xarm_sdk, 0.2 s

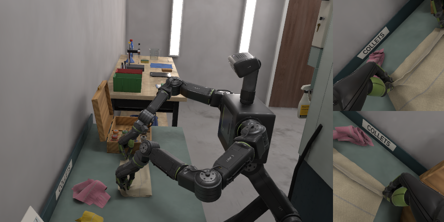R 567 -73 32, -7 9 -99, 99 14 -6, 0, tips 16 46 124, 24 51 126, 6 45 123, -10 43 56, -22 42 51. L 551 188 30, -5 1 -100, -99 16 5, 0, tips 13 -41 125, 24 -47 124, 6 -49 125, -10 -42 56, -22 -42 51. Base. Camera 484 1286 792, -7 -93 -35, -100 5 7
right.set_servo_cartesian([567.3, -72.7, 31.8, -176.8, -5.7, 98.0])
right.set_gripper_position(0)
right.move_thumb(16.1, 45.9, 123.7)
right.move_index(24.5, 50.9, 125.8)
right.move_middle(5.8, 44.9, 123.5)
right.move_ring(-9.7, 43.1, 56.1)
right.move_little(-22.2, 41.9, 51.1)
left.set_servo_cartesian([551.4, 187.6, 30.2, 177.2, 0.3, -99.3])
left.set_gripper_position(0)
left.move_thumb(13.4, -40.7, 124.5)
left.move_index(24.1, -46.5, 124.5)
left.move_middle(6.3, -49.2, 125.4)
left.move_ring(-10.0, -42.3, 56.2)
left.move_little(-21.9, -41.6, 51.1)
base.move(0.0, 0.0, 0.0)

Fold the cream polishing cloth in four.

right.set_servo_cartesian([568.5, -71.3, 28.7, -179.0, -5.3, 97.2])
right.set_gripper_position(150)
right.move_thumb(15.2, 27.9, 124.7)
right.move_index(24.5, 68.9, 125.8)
right.move_middle(7.8, 71.9, 127.5)
right.move_ring(-9.7, 40.1, 64.0)
right.move_little(-21.2, 40.1, 55.9)
left.set_servo_cartesian([554.3, 187.6, 28.9, 179.0, 0.3, -98.8])
left.set_gripper_position(129)
left.move_thumb(15.4, -25.7, 124.5)
left.move_index(25.1, -67.5, 125.5)
left.move_middle(6.3, -64.2, 125.4)
left.move_ring(-10.1, -40.6, 61.8)
left.move_little(-20.9, -38.6, 57.1)
